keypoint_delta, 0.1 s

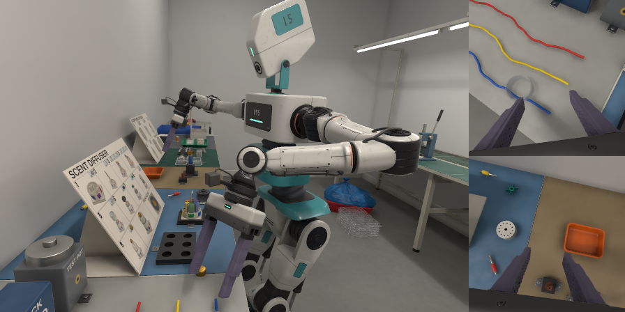R -307 271 1225, -38 92 -7, -18 0 98, 60. L -34 377 478, -31 90 -32, -72 0 69, 84. Base. Camera 449, 1 24 97, 100 -5 0

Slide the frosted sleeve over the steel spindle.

R500500500 L516500473493496496493497496 B500500500
